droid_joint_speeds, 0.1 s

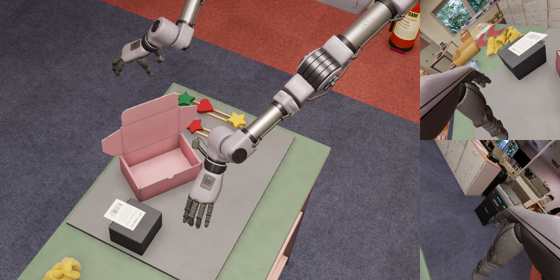R joints -36 38 104 -9 -63 88, 248 -544 102, -7 -5 -100, 48 -88 1, 96, tips 15 -12 123, 26 105 124, 5 106 125, -16 106 122, -40 102 103. L joints 53 -23 10 139 34 -138, 624 -90 107, 0 0 -100, -100 0 0, 96, tips 15 12 123, 26 -105 124, 5 -106 125, -16 -106 122, -40 -102 103. Torso joints 727. Base. Camera 1505 308 1595, -58 -25 -77, -46 89 6

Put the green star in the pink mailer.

[0.02, -0.06, 0.00, -0.03, -0.01, -0.04, 0.00, 0.000, 0.000, 0.000, 0.000, 0.000, 0.000, 0.000, 0.000, 0.000, 0.000, 0.000, 0.000, 0.000, 0.000, 0.000, 0.14, 0.02, -0.25, -0.07, -0.09, 0.14, 0.00, 0.000, 0.000, 0.000, 0.000, 0.000, 0.000, 0.000, 0.000, 0.000, 0.000, 0.000, 0.000, 0.000, 0.000, 0.000, 0.000, 0.000, 0.039, 0.00]
